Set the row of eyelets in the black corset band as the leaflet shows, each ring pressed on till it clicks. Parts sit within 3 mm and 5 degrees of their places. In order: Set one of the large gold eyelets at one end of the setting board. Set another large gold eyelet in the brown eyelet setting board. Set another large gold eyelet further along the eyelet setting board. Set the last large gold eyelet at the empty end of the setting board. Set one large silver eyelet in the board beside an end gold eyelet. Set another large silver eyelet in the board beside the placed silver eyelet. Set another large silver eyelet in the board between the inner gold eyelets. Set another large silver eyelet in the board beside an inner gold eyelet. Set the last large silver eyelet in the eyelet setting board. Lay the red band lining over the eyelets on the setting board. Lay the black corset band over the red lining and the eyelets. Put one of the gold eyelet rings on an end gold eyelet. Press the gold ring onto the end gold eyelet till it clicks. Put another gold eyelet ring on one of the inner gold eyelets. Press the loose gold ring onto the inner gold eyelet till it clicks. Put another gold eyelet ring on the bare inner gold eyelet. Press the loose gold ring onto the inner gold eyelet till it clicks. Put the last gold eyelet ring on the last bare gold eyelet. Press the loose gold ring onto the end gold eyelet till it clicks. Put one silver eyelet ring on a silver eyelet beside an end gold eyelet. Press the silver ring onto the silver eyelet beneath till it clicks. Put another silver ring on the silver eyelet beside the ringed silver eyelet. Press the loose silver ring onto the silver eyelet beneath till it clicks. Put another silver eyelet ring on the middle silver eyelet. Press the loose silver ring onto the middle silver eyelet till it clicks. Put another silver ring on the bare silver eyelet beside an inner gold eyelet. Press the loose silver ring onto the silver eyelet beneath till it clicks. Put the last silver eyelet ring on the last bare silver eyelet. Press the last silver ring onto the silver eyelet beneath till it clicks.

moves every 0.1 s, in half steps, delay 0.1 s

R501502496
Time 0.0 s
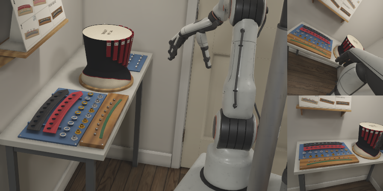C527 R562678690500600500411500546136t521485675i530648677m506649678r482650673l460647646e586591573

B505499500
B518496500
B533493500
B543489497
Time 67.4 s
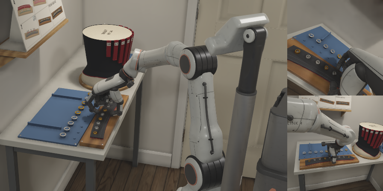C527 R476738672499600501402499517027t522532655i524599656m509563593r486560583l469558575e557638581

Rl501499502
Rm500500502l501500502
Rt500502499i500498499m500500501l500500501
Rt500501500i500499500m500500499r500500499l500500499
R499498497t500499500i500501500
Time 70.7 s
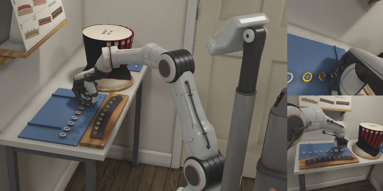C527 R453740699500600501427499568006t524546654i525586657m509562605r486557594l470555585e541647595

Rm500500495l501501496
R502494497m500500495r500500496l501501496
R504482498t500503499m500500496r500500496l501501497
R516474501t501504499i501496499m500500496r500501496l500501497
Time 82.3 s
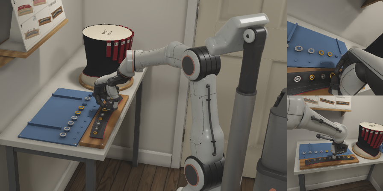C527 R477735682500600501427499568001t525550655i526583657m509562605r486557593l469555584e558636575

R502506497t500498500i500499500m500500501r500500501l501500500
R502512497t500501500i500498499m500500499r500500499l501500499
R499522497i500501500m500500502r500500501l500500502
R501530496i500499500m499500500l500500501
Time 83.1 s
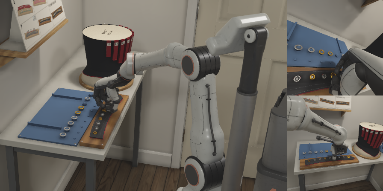C527 R477737682499600502427498568000t524549651i527580653m509562601r486557590l470556581e557636576

R504538493
hold
R504524493t501501502i499502503r500500499
R504500493t501498503i499505504m500500503r500500502l501499502
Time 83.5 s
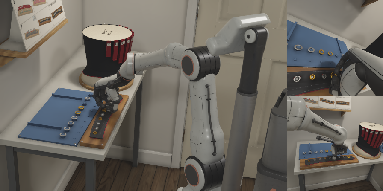C527 R477737682499600501427498568000t524549651i527580653m509562598r486558588l469557579e557636576

R502484494t500494503i498509504m500500506r500500503l500500502
R498476496t500493502i498510503m500500507l500500502
R477478502i499507501m500500503r500500503l500500502
R448486509i500503500m500500502r500500503l500500502
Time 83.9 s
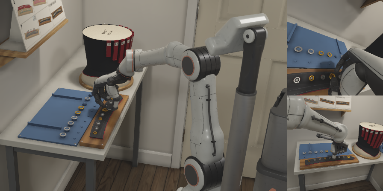C527 R476734682500600501427499568010t524544654i525589657m509561605r486558590l469556581e558636575

R418496515l501500502
R400502520r500499502l501500502
R406508519i500499500l501499501
R432512512l500499501
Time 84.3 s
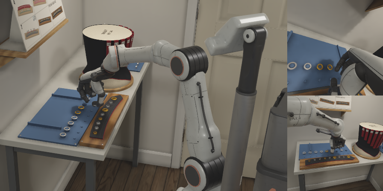C527 R458733686500600500427500568012t524543654i525591657m509561606r486557594l470556584e549640583

R460510507
R486504500
R497500498
hold
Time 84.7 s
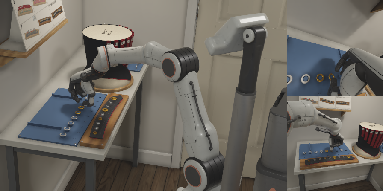C527 R450735688500600500427500568012t524543654i525590657m509561606r486557594l470555585e543643588

hold
R501512496
R501522496
R501524496
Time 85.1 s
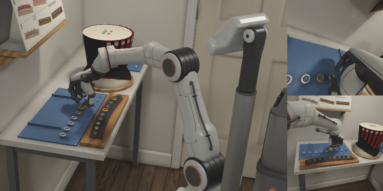C527 R450737688500600501427499568012t524543654i525590657m509561606r486557594l470555585e543643588

R501516496t500502500i500497500
R501508496t500505500i500495500
R501504496i500495500
Ri501495500
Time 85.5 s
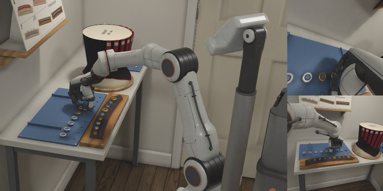C527 R450740688500600501427499568007t524546654i525587657m509561606r486557594l470555585e543644588

Rt500497500i500498500
Rt500500499i500498498m500500499r500500499l501500499
Rt501502499i501497498m500500496r500501496l501501497
R502498497t501504499i501496498m500499495r500500496l501501496
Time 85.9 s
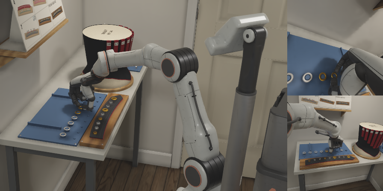C527 R450740688500600501427499568006t524546654i525584656m509561605r486557593l470555584e543644588

R503488495m500500495r500500496l501500496
R508476491t500505498i500495498m500500495r500500496l500500496
R522476474m500500495r500500496
R540484455t500506498i501494498m500500496r500501496l500501497
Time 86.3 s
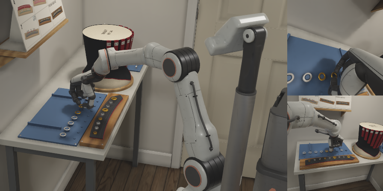C527 R451736687499600501427499568005t525546654i525584656m509561598r486557587l470556579e544643587

R557492437m500500496r499501496l501501497
R567496429m500500496r499501496l501501497
R571500422m500501496r499501496l500501497
R566502426
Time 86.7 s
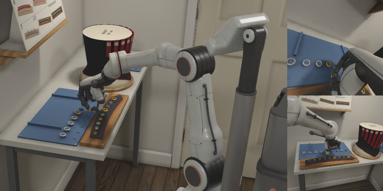C527 R463735674499600502427498568005t525546655i525584657m509561592r486558583l470557575e553637575

R553502442m500502498r500502498l500501498
R536502461
R516502479
Rm500501499r499502499l500501500
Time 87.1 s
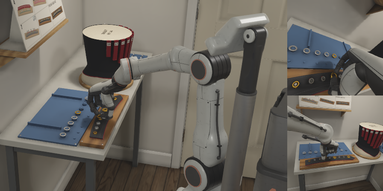C527 R473735663499600501427498568006t525546655i525584657m509563590r486559580l469559572e563634564

hold
hold
R501504498
R501510498
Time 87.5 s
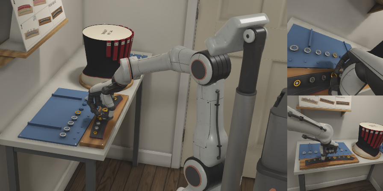C527 R473735663499600501427499568007t525546655i525584657m509564589r485561580l468560572e563634564

R501510498
R499508497
hold
hold
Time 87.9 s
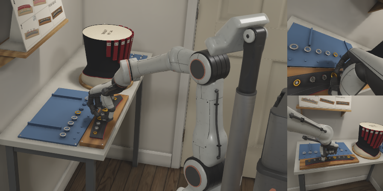C527 R473737663500600501427499568007t525546655i525584657m509564589r485561580l468560572e563634564

hold
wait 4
R501502496
hold
hold
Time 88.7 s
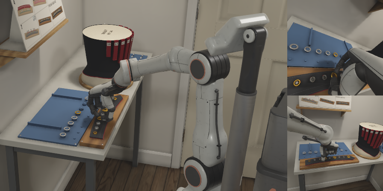C527 R473737663499600501427499568006t525546655i525584657m509564589r485561580l468560572e563634564

Rt500503499i501497499
Rt501500500i500499500
R499500497t500499500i500501500
Rt500498500i500502500
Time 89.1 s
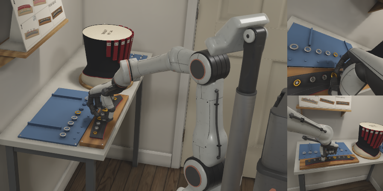C527 R473737663499600501427499568007t525546655i526584657m509564589r485561580l468560572e563634564

Rt500497500i500503500
hold
Rt500499500i499502500
Rt500501500
R501496496
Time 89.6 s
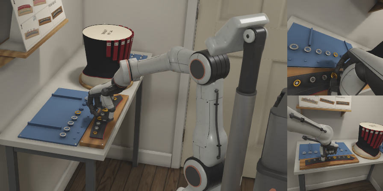C527 R473737663500600501427499568011t525543655i525587657m509564589r485561580l468560572e562634564

R501490496
R502488497t500506500i501495500m499497517r501496514l502496512
R504492498l501496512
Rt499505500
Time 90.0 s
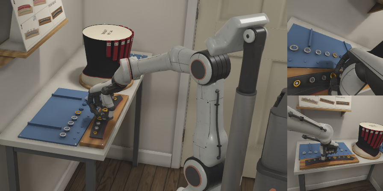C527 R473735663500600501427499568004t525547655i525585657m509561599r486558588l470556579e563634564

R502500497t500499500m500501503l500500502
R502502497t500500499i500498499m500501498r500501498l501500498
R502506497t500498500i499500500m500501500r499500500l501500500
R501512496t500502499i500498499m500500499r500500499l501500499
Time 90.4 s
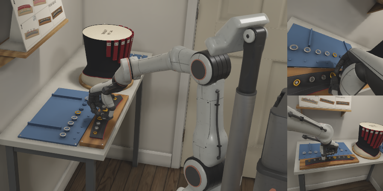C527 R473736663500600501427499568002t525549654i526582656m509562604r486557592l470556583e563634564

R501522496t500502500i500500501m500500502r500500502l500500502
R501530496i500499500m500500501r500500501l500500501
R502540494m500500497r500500497l500501498
R503544492m500500495l501500496
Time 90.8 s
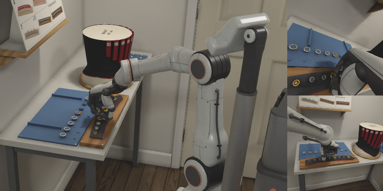C527 R473737663499600502427498568000t524550653i526580654m509561605r486557593l470556584e563634564

Rm500500495r500500496l501501496
Rm500500496r500501497l500501497
hold
Rr500501498l500500498
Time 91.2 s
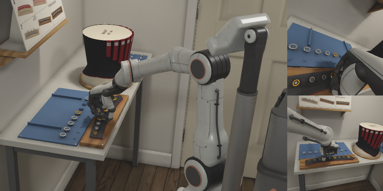C527 R473737663498600502427498568000t524550651i527579653m509562598r486558588l470557579e562634565

R503526492t500500502i499501502r500500499l501500500
R503502492t500500501i500499500m500500501r500499501l500500501
R503486492t500499500i500501500l500500501
R501476496t500497500i500502500r500500501
R485476504t500494501i499508502m500500503r500500502l501500502
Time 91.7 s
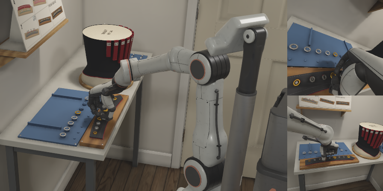C527 R473736663500600500427499568000t524550652i527580653m509562599r486557588l469557579e563634564

R466484516t500495502i498508503m500500503r500500503l500500502
R447496525t500496502i498507502m500500503l500500502
R434498531m500500503r500500503l500500502
R426502535i500502501m500500503
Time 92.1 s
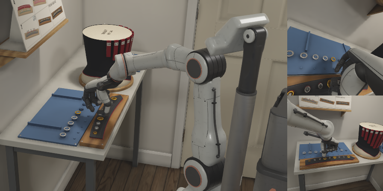C527 R464733668500600500427500568010t524544654i525589656m509561602r486557591l469557582e556636571

R428504536t501499501i500501501m500500503l500499502
R440508529r499500501
R456512519l501499501
R474512509
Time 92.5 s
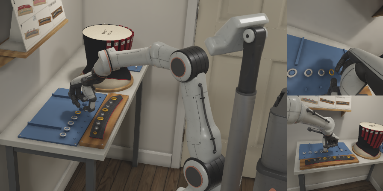C527 R450734676501600500427501568012t525543655i525590657m509561605r486557593l469556584e546640580

R491506503
hold
hold
hold
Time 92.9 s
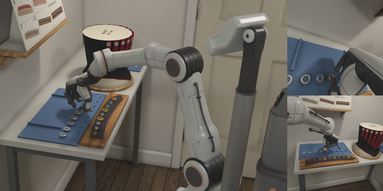C527 R448735677500600500427500568012t525542655i525590657m509561605r486557594l470556584e546640581

R501512496
R501522496
R501524496
R501516496t500503500i500497500
